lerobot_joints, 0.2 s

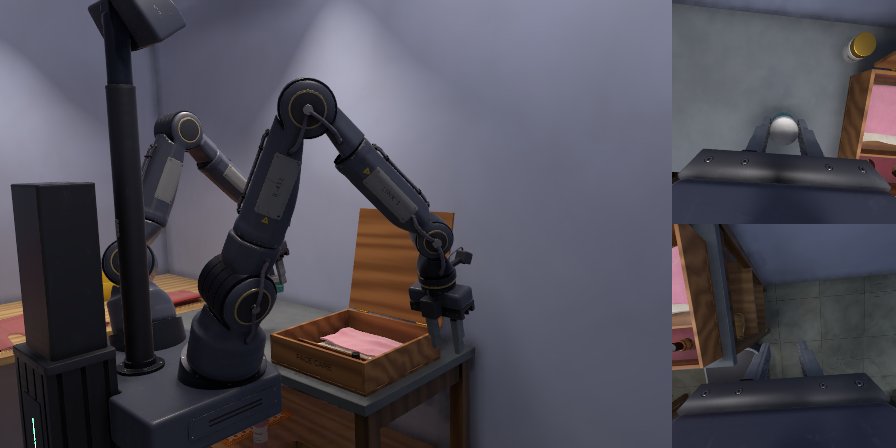R joints 8 11 -33 114 2 33 -44, 370 -440 145, 26 1 -97, 0 -100 -1, 39. L joints -31 31 -37 104 -3 35 0, 506 216 161, 26 0 -97, 0 -100 0, 37. Torso joints 506. Base. Camera -483 -966 494, 72 68 -12, 69 -73 -3
{"right_j1.pos": 8.3, "right_j2.pos": 11.3, "right_j3.pos": -33.0, "right_j4.pos": 113.7, "right_j5.pos": 2.1, "right_j6.pos": 32.6, "right_j7.pos": -43.8, "right_grip.pos": 35, "left_j1.pos": -30.8, "left_j2.pos": 31.1, "left_j3.pos": -37.0, "left_j4.pos": 104.1, "left_j5.pos": -2.6, "left_j6.pos": 34.5, "left_j7.pos": -0.2, "left_grip.pos": 34, "t1.pos": 506.4, "forward.pos": 0.0, "left.pos": 0.0, "turn_left.pos": 0.0}

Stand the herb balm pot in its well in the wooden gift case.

{"right_j1.pos": 7.7, "right_j2.pos": 11.0, "right_j3.pos": -33.2, "right_j4.pos": 114.3, "right_j5.pos": 1.4, "right_j6.pos": 31.8, "right_j7.pos": -43.1, "right_grip.pos": 35, "left_j1.pos": -30.5, "left_j2.pos": 31.0, "left_j3.pos": -36.9, "left_j4.pos": 104.1, "left_j5.pos": -2.5, "left_j6.pos": 34.5, "left_j7.pos": -0.4, "left_grip.pos": 0, "t1.pos": 506.5, "forward.pos": -0.1, "left.pos": -29.6, "turn_left.pos": 0.1}
